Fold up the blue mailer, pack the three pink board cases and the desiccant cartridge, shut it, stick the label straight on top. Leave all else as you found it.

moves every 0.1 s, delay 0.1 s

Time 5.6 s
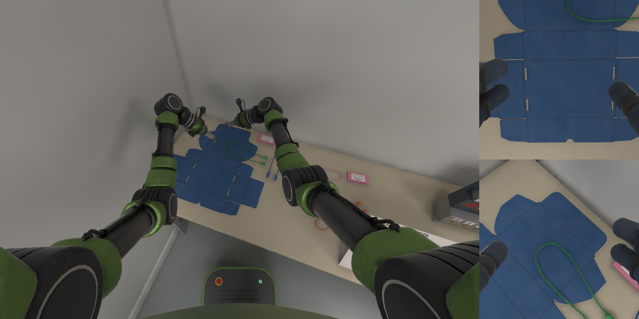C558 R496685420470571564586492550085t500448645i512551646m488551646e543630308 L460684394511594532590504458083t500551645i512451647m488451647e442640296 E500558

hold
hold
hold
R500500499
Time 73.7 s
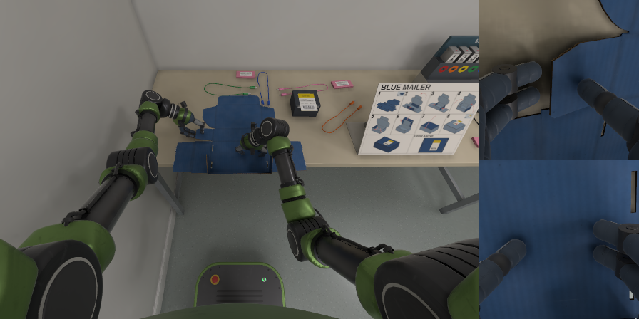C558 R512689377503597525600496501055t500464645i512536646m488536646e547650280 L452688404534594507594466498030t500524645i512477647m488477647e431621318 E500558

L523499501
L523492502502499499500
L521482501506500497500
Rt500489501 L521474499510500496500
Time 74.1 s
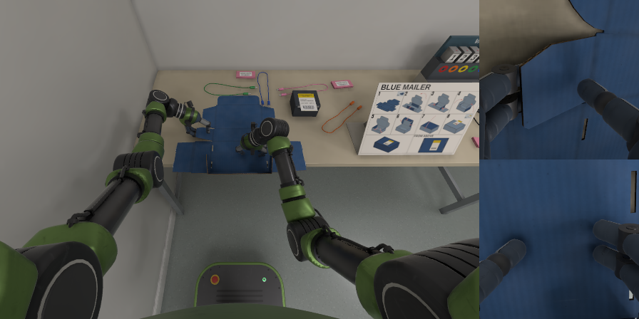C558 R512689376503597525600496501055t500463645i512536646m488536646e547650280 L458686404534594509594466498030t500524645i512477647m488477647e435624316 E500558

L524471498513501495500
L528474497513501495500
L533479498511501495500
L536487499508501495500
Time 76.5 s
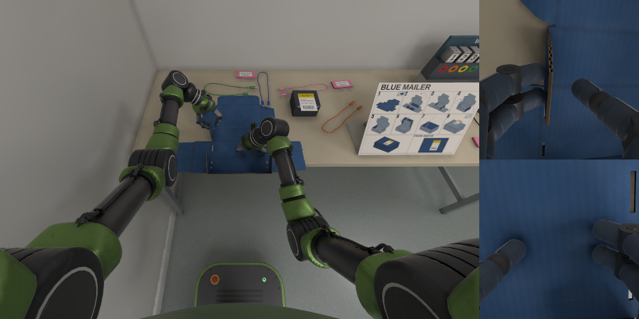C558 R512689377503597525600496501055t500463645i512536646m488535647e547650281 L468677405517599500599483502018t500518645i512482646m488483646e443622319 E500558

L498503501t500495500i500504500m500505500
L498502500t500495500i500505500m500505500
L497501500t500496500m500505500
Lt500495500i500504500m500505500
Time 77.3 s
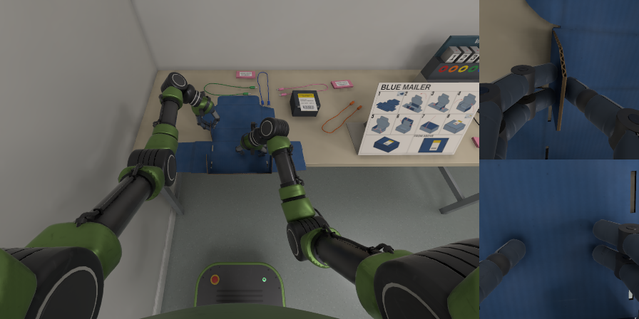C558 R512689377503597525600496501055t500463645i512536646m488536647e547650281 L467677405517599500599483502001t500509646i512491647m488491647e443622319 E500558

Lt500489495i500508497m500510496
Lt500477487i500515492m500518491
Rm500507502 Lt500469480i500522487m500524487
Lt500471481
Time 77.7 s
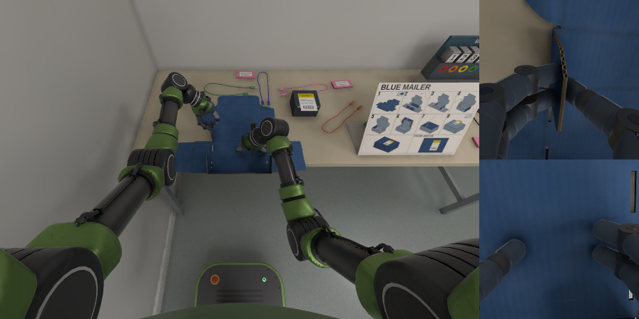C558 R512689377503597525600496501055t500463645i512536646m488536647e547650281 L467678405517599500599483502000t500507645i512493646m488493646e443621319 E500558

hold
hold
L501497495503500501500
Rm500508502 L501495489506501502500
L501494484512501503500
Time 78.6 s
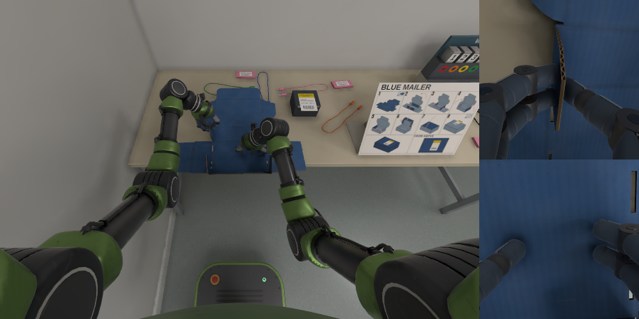C558 R512689376503597524600496502056t500462645i512536646m488536647e547650280 L467676400513597520599488499000t500507644i512493646m488493646e444638301 E500558

L502500479524499503500
L502502480524499503500
L502504480524499503500
L502506480525499503500
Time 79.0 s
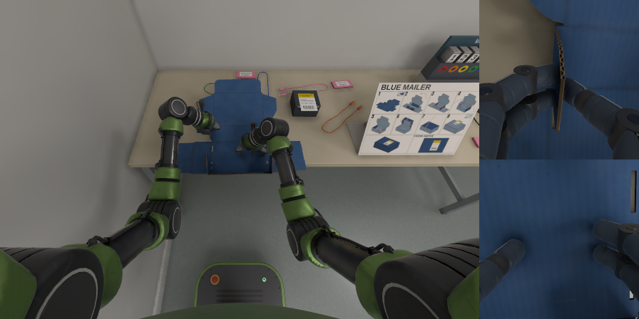C558 R512689376503597525600496502056t500462645i512536646m488536647e547650281 L468675395509589545600492497000t500507644i512493646m488493646e445648284 E500558

L502508480524498504500
L502510480518498504500
L502511480511497504500
Rt500489501 L502513480502497504500
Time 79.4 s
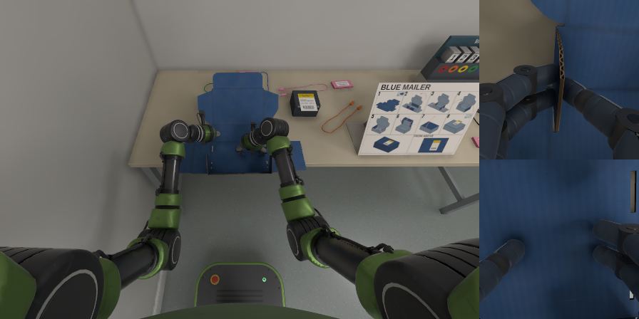C558 R512689377503597525600496502056t500462646i512536646m488536647e547650281 L468676390504575566600496498000t500507644i512493646m488493646e445654269 E500558

L502514480496497503500t500473483i500522488m500524487
L501517480493498503500
L501519481492498502500
Rm500508501 L501521482493499501500
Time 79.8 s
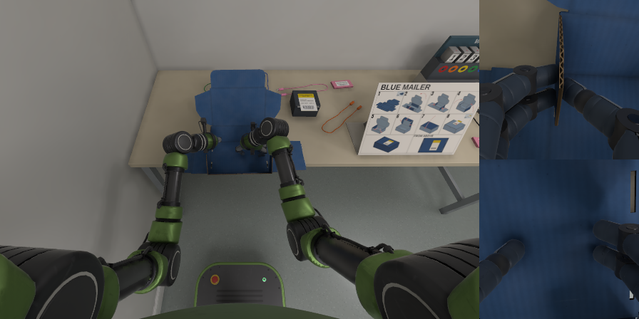C558 R512689377503597525600496502056t500462646i512536646m488536647e547650281 L468678385500576566600500501000t500507644i512493645m488493647e446655264 E500558

L501522484493499500500
L500519488
L500515494
Rm500508502 L500511497
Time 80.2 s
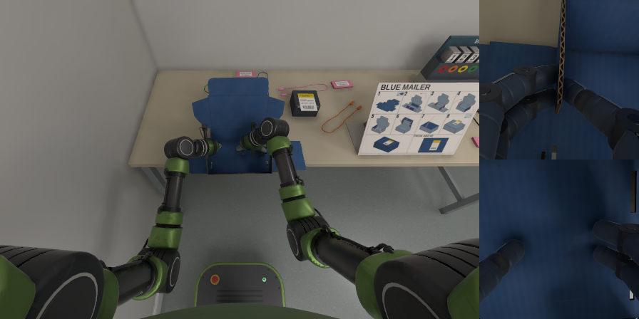C558 R512690377503597525600497502056t500462645i512536646m488536646e547650281 L468682380499578562600500502000t500507644i512493645m488493647e446656261 E500558

R501515499t500490501
hold
hold
L500505500i500521490m500524486
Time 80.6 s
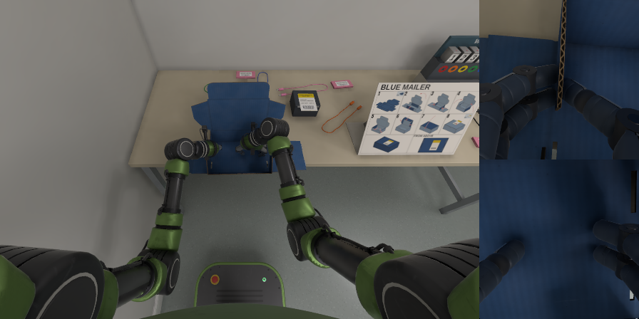C558 R512690377503597525600497502056t500462645i512536646m488536646e547650281 L469683380499579562600500502000t500507644i512493645m488493647e446656261 E500558

L500503500499500501500
L500506498
L500510496498500500500
L500512495497500500500
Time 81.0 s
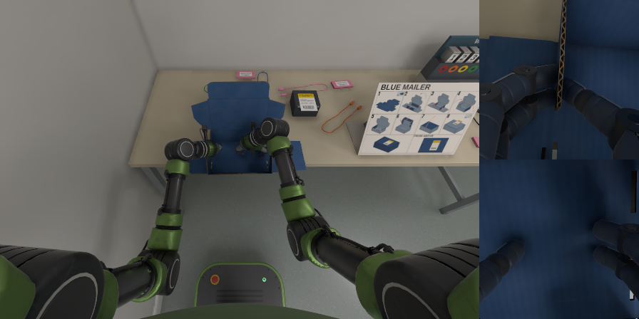C558 R512690377503597525600497502056t500462645i512536646m488536646e547650281 L468683379498578562600500502000t500507644i512493645m488493647e446656260 E500558

L500511496
hold
Lm500525485
Rt500491501m500508503 L500507499
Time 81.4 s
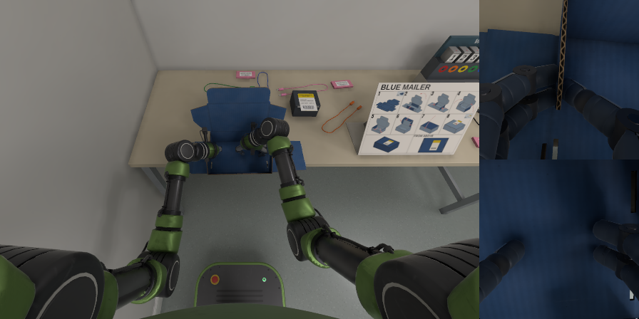C558 R512690377503597525600497502056t500462646i512536646m488536646e547650281 L468684379498579562600500502000t500507644i512493645m488493647e446656260 E500558

hold
hold
R503496498502500500500t500501500i500498500m500500501
R506476497505500501500t500508499i500494500m500494500
R512458496512499502500t500516497i500488498m500489498
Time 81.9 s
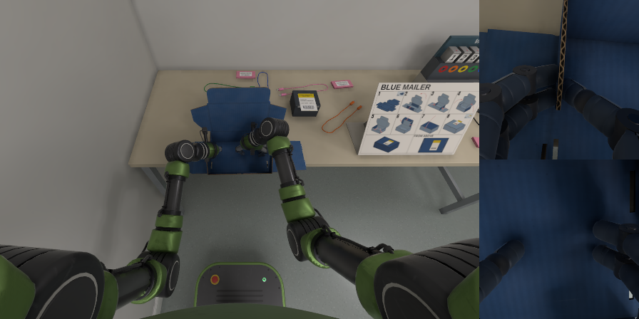C558 R513689376503597526600496502054t500463646i512534646m488535647e547650279 L469684378498579562600500502000t500506644i512493645m488493647e446656259 E500558

R517445494520499503500t500524493i500482496m500482495
R522449491526499503500t500497501i500502501m500502500
R522463491526499502500i500508502
R516478494
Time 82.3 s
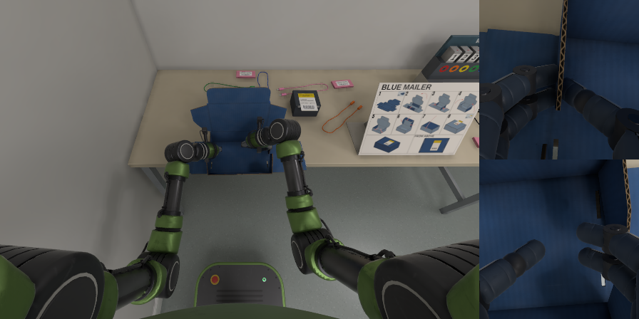C558 R517674374500590544600499502032t500476643i512525645m488526645e549653272 L468684378498579562600500502000t500506644i512493645m488493647e446656258 E500558

R509489497510499501500
R503496499
hold
Lt500474484i500520491m500526484
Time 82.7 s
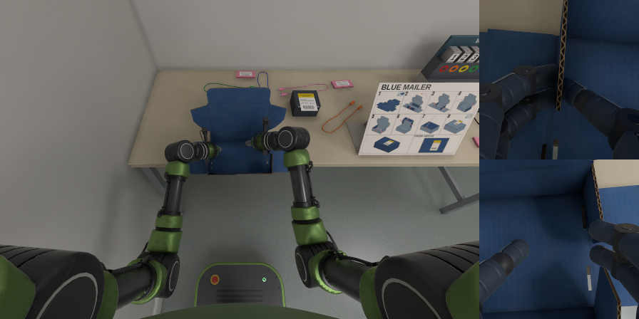C558 R520670374499584555600499503049t500466646i512533647m488533647e552655265 L468684378498579561600500502000t500506644i512493645m488493647e445656258 E500558

L500500499500500500500
hold
hold
R500499499 L500501499
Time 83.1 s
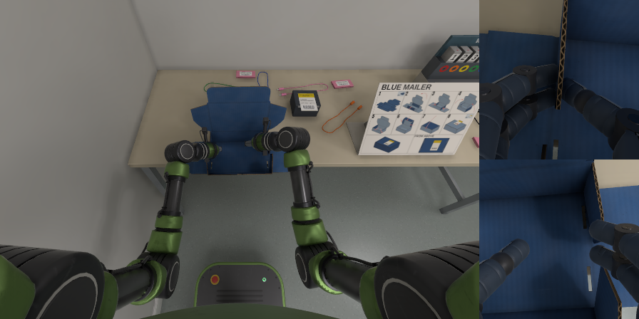C558 R520671374499584555600499503049t500466646i512533647m488533647e552655264 L469684378498578562600500502000t500507644i512493645m488493647e446656258 E500558

hold
Rt500502500i500498500m500498500
R507497496509500501500t500504500i500497500 L499505498498500500500
R517495492520499502500t500501500i500499500m500499500 L499509497497500500500
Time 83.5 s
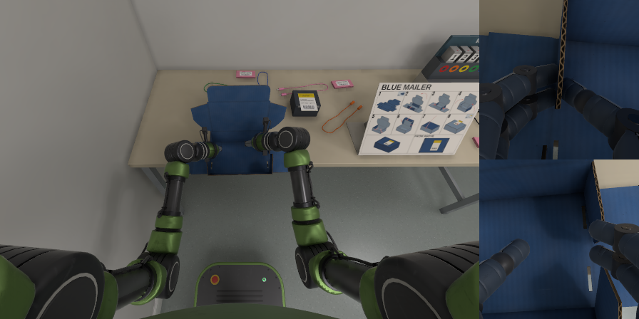C558 R520670373499583556600500503047t500468646i512531647m488532647e552655263 L469684378498578562600500502000t500507644i512493645m488493646e446656258 E500558

R524500488529499503500t500504499i500497499m500497499 L499510496496500500500
R527511486532498503500t500512497i500490498m500490498
R523528488527499502500t500503500i500496500m500496500 L499508498
R517544491520500501500t500508498i500494499m500494499
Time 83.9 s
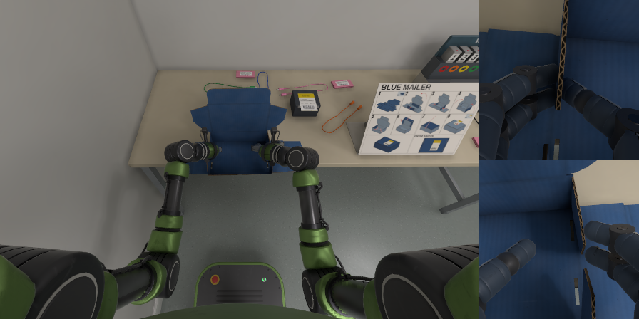C558 R527672371494563578600502506032t500476644i512525646m488526645e555657245 L468684378498579561600500502000t500507644i512493645m488493647e445656259 E500558

R509545498t500498501i500501501m500502501
R504535507t500503500i500498500m500498500
R501521515503500500500t500498501i500501501m500501501
R500513520t500502500i500498500m500498500
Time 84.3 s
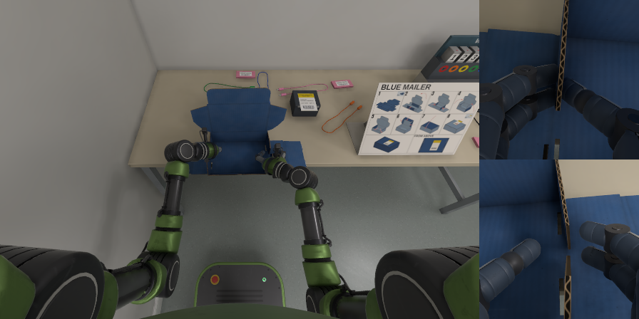C558 R530683372495555584600502505031t500476645i512524646m488525646e555657241 L468685378498579561600500502000t500506644i512493645m488493647e445656259 E500558

R499509520t500511497i500491498m500491498
R499507520t500503500i500496500m500496500
R499508519500500500500t500502501i500496501m500497501
R499509519t500500502i500498501m500498501 Lm500527483
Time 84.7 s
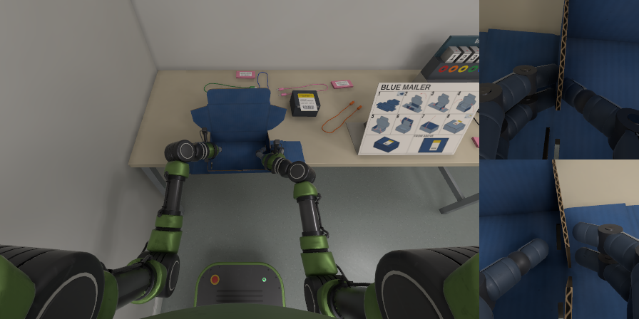C558 R530685379495555583600502505022t500481644i512520646m488521646e555657248 L468685378498579561600500502000t500507644i512493645m488493647e445656259 E500558

R499509518i500496501m500497501
R499510516t500504500i500495500m500496500
R499509512t500504500i500495500m500496500
Rt500504500i500494500m500495500
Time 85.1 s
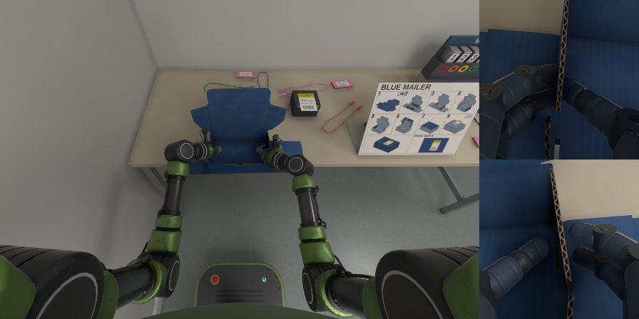C558 R529686384495557582600502505015t500484645i512515647m488517646e554657253 L468685378498579561600500502000t500507644i512493645m488493647e445656259 E500558

Rt500504500i500495500m500495500
Rt500504500i500495500m500495500
Rt500504500i500494500m500495500
R499506501t500504500i500499500m500495500
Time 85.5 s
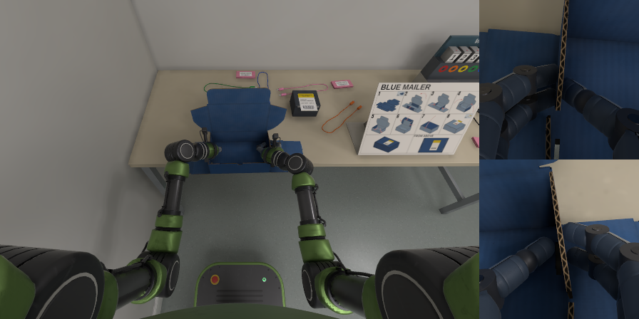C558 R530686385495557582600502505005t500489645i512510647m488512647e554657254 L468685378498579561600500502000t500507644i512493645m488493647e445656259 E500558

R499506501t500504500m500500499
Rt500504500m500501499
Rt500502499i500496498m500496499
Rt500509495i500489496m500489497
Rt500519488i500481491m500481492
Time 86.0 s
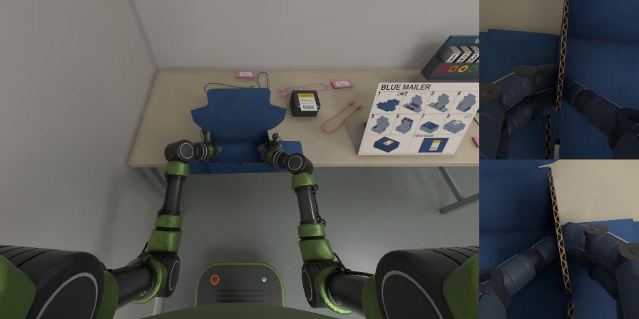C558 R530686385495557582600502505001t500493645i512510647m488511647e554657254 L468685378498579561600500502000t500507644i512493645m488493647e445656259 E500558

Rt500526482i500475487m500475487
Rt500525484
hold
Rt500524485 L500500500500500500500
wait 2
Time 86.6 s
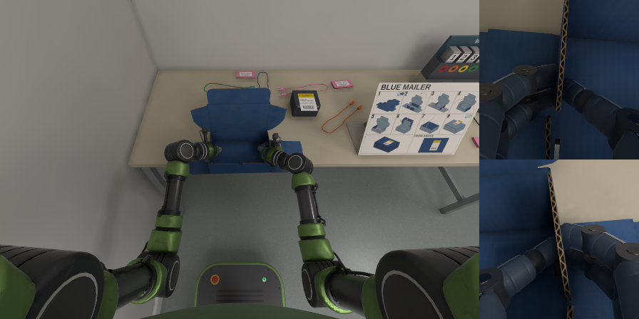C558 R530686385495557582600502505000t500495643i512508646m488509646e554657254 L468684378498579561600500502000t500507644i512493645m488493647e445656259 E500558

Lt500475485m500528482
hold
L500500500500500500500
hold
hold
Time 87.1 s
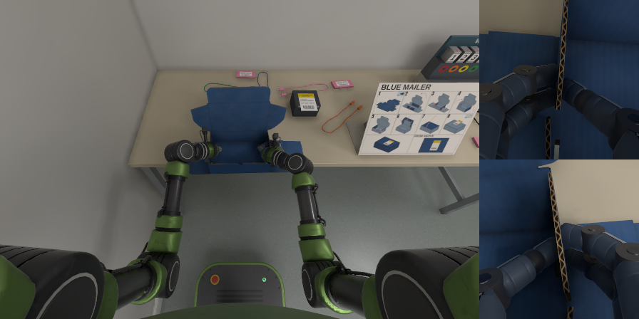C558 R530686385495557582600502505000t500495643i512508646m488509646e554657254 L468684378498579562600500502000t500507644i512493645m488493646e446656258 E500558

hold
Lt500477487i500518492m500525485
Lt500489495i500508497m500512494
Lt500501500i500499500m500499500
Lt500502500i500498500m500498500
Lt500503500i500497500m500497500
L500500500t500503500i500497500m500497500
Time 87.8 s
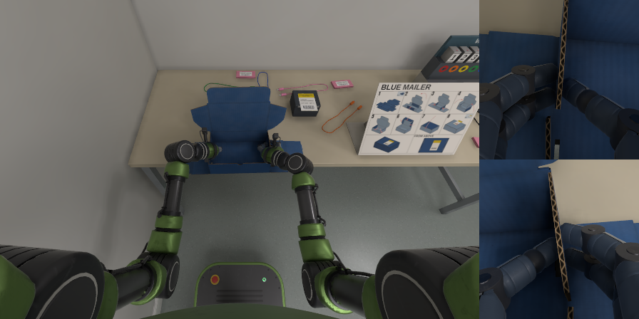C558 R530686385495557582600502505000t500495643i512508646m488509646e554657254 L468684378498579562600500502003t500510645i512490646m488490647e446656258 E500558

Rt500523485 Lt500503500i500497500m500497500
Lt500503500m500496500
Lt500503500i500498500
hold
Lt500503501i500498501m500498500
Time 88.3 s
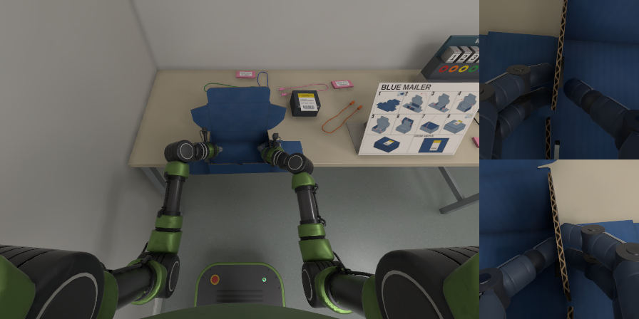C558 R530686385495557582600502505000t500495643i512508646m488509646e554657254 L468684378498579562600500502009t500513645i512487646m488487647e446656258 E500558

L499500497499500500500t500504501i500496501m500497500
L498500494497499499500t500503501i500497501m500498500
L498496491497498499500t500506500i500494500m500495500
L497490490497497498500t500501500i500499500m500499500
